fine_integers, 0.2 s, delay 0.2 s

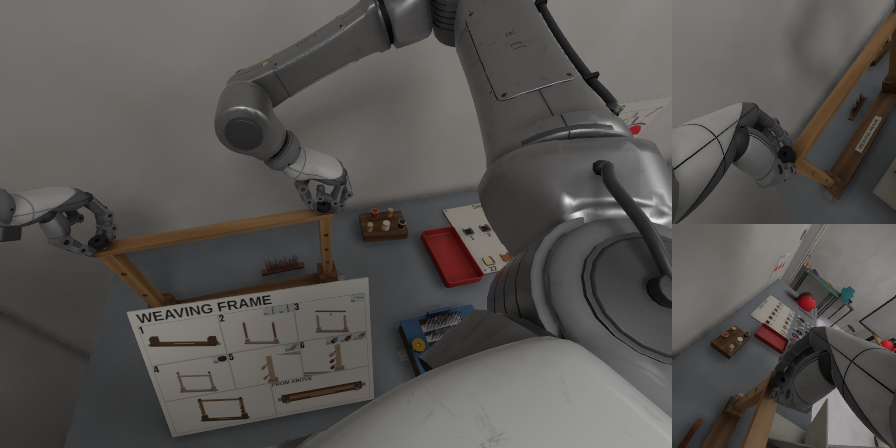R 485 -259 312, 1 0 -100, -40 -92 0, 21, tips 16 32 134, 26 69 135, 7 70 135, -11 45 62. L 634 131 310, 0 1 -100, -72 70 1, 21, tips 16 -33 134, 26 -70 135, 6 -69 135, -11 -45 61. Base. Head -34 49. Camera 121 -42 735, 54 -37 -75, -56 -83 0
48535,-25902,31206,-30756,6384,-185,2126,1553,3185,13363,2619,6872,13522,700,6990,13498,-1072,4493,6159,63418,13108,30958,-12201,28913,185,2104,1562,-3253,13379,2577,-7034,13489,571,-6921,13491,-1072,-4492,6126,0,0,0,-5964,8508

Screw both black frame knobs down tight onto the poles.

48652,-26078,31264,-24988,18944,-72,630,1753,5186,12763,2442,5833,13188,650,5916,13071,-1073,4720,6012,63541,12964,31068,-10551,29588,6,620,1561,-4646,12983,2477,-6327,13392,671,-6216,13296,-1072,-4692,6026,2,15,6,-5962,8508
